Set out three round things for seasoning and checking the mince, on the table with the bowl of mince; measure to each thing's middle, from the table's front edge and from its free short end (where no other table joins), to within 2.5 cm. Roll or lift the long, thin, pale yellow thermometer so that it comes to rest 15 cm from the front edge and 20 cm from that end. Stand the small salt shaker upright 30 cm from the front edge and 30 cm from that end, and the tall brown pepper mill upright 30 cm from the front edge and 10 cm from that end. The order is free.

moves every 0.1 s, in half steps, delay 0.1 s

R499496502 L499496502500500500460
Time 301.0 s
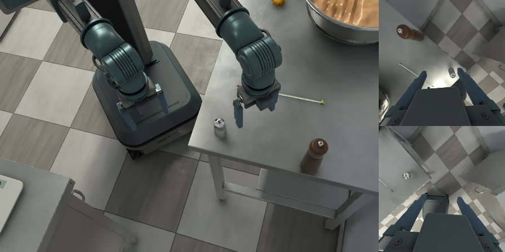C564 R450711358500600500411500454080e436648378 L519711355500600500411500454080e506648378

R496496486500502500500 L503496511499496498500
R488496463500506500500 L510496528496488493500
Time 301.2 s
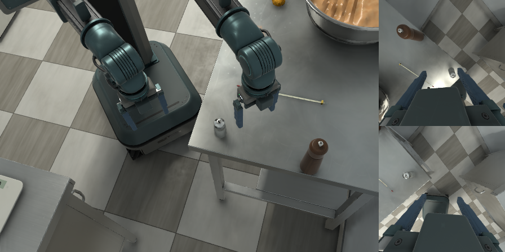C564 R451711357500600500411500455080e436648378 L519711356500600500411500454080e506648378

R483496445500508500500 L517494547495480488500
R484496443500508500500 L522494559494474484500
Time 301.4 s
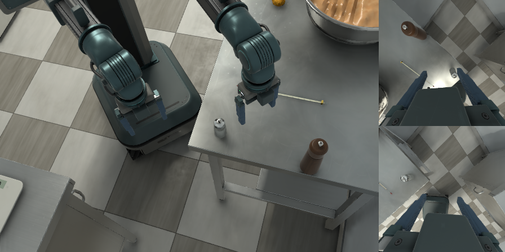C564 R449711352500600500410500457080e435648375 L520711359504600499414502449070e506648381

R488496457498506499500 L526492566491472481500
R493496481 L527490569489472482500
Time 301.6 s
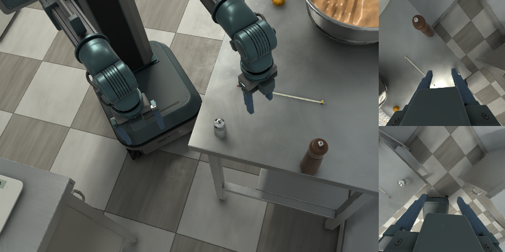C564 R447711346500600501409500460080e434648369 L523711365510599497420506440042e505648388

L527488571489470482500
R499496502 L527486569489470482500
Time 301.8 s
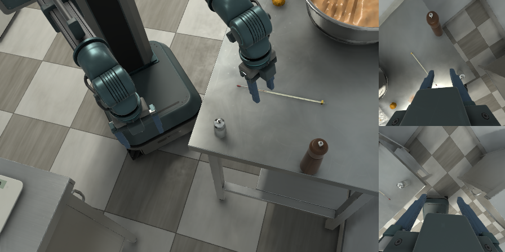C564 R447711345500600500408500460080e434648367 L526710373517598494427509432040e503648397

L526486566488472484500
L526484568486472483500
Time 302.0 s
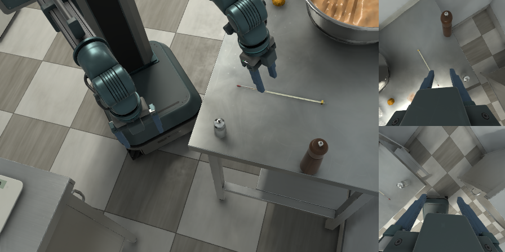C564 R447711345500600500408500460080e434648367 L529709380524597492436510424040e501648405

L526482568484472483500
L526482568484472485500
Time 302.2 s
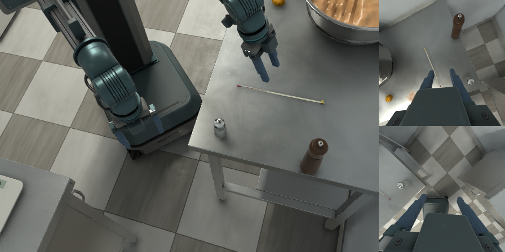C564 R447711345500600500408500460080e434648367 L532708387531595490445509417040e499648413

L526480566484474485500
L525480564484474485500
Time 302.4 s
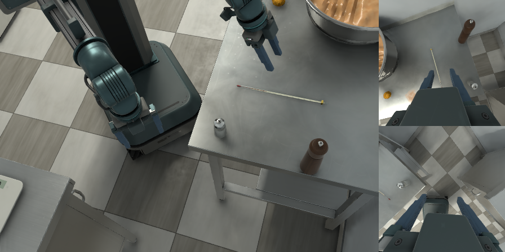C564 R447711345500600500408500460080e434648367 L535706394537592488454507411040e498648421

L521480556485478487500
L517482547488482490500
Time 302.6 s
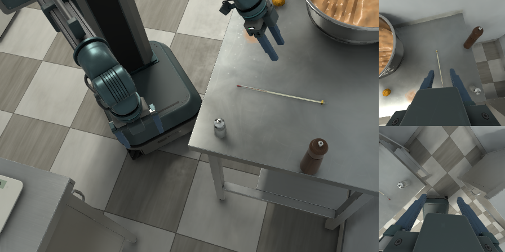C564 R447711345500600500408500460080e434648367 L537705401543589486463503407040e496648429

L511486533492488493500
hold
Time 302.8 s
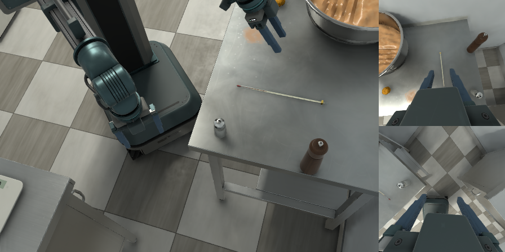C564 R447711345500600500408500460080e434648367 L539703405547587485468501405040e495648434

L501496504
hold
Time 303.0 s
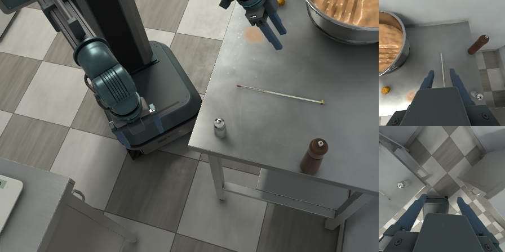C564 R447711345500600500408500460080e434648367 L540703406547587484469500405040e494648436

hold
L498496501
hold
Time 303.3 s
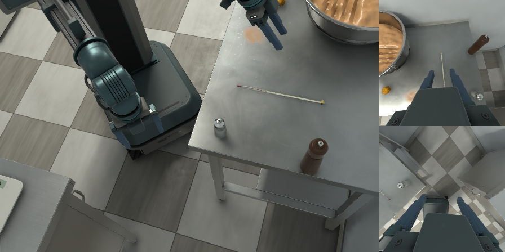C564 R447711345500600500408500460080e434648367 L540703406547587485469500405040e495648436

L497496503
L497496503
hold
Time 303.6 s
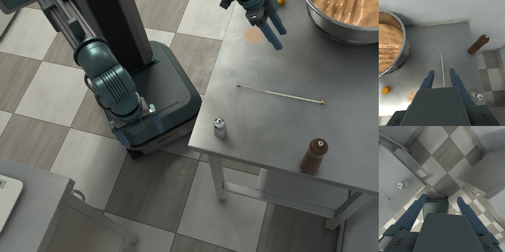C564 R447711345500600500408500460080e434648367 L540703406547587485469500405040e495648436

hold
R498498501 L498498501
R498506501e501508498 L498504501e498508499
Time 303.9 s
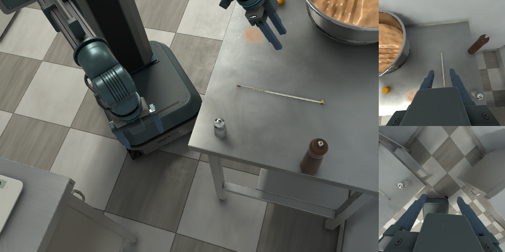C564 R447711345500600500408500460080e434648367 L539703406547587485469500405040e494648437

R499516502e501518498 L499514502e498518499
R499526502e501530498 L499526502e500530500
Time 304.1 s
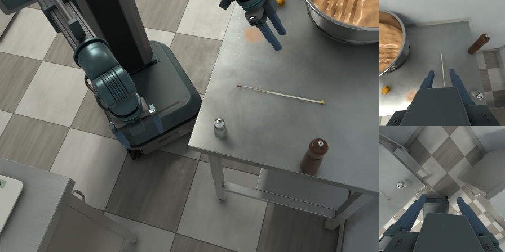C564 R447712345500600500408500460080e434649367 L539704406547587485469500405040e494649436

R499534502e501538498 L499534502e500538500
R498542501e501542498 L498542501e501542498
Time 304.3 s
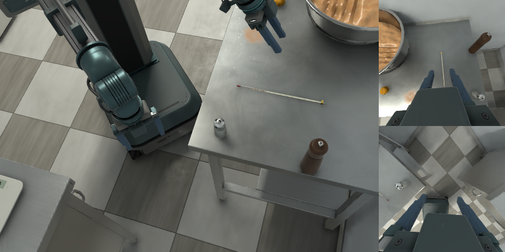C564 R447716345500600500408500460080e434652367 L539707406547587485469500405040e494652436

R498550501e501544498 L498550501e505544497
R498556501e501546498 L499554502e507546496
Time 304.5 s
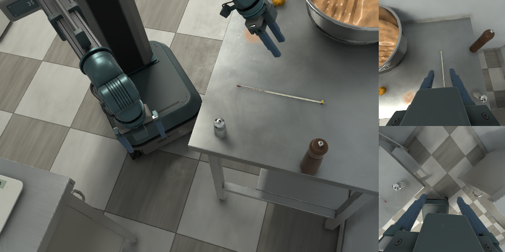C564 R447721345500600500408500460080e434656367 L539712406547587485469500405040e494656436

R499556502e501544498 L499552502499500498500e505544497
R499554502e502544499 L498548501e501544498
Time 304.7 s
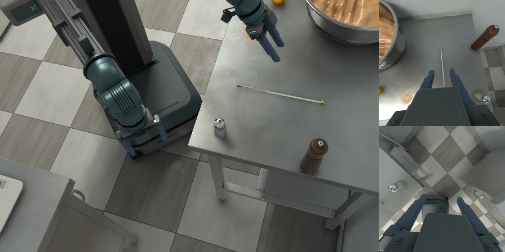C564 R447726345500600500408500460080e434662367 L540718406546588485469500405040e495662436

R499556502e502544499 L498550501e501544498
R499554502e501544498 L500550500e503544497
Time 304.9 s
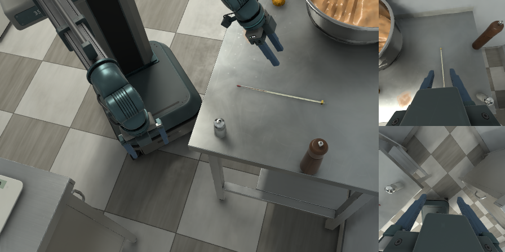C564 R447731345500600500408500460080e434667367 L539723406546587485469500405040e495667436

R499554502e501544498 L500550500e501544496
R498554501e501544498 L498550501e501544498
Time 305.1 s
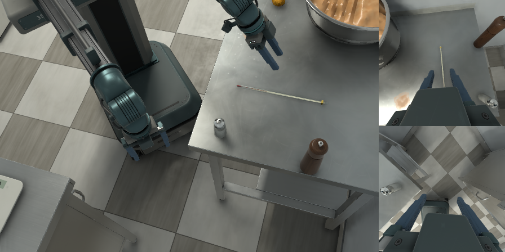C564 R447736345500600500408500460080e434671367 L540728406546587485469500405040e495671436

R498554501e501544498 L498550501e500544500
R498554501e501544498 L499548502e501544498
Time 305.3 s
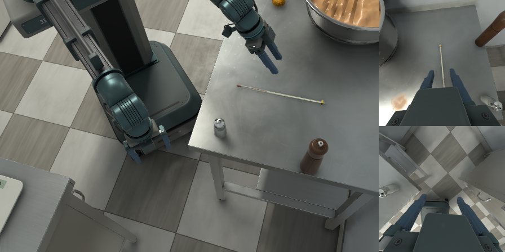C564 R447741345500600500408500460080e434676367 L539733406546587485469500405040e495676436

R499556502e501544498 L499552502e502544499
R499556502e501544498 L498550501e502544499
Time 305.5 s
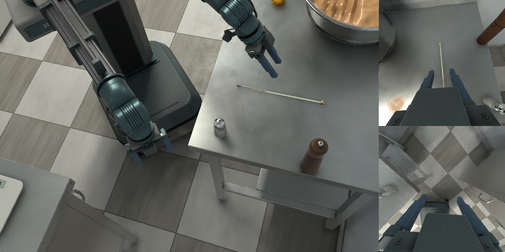C564 R447746345500600500408500460080e434681367 L539738406546587485469500405040e495681436

R500554500e501544498 L498550501e501544498
R500556500e501546498 L499550502e501546498
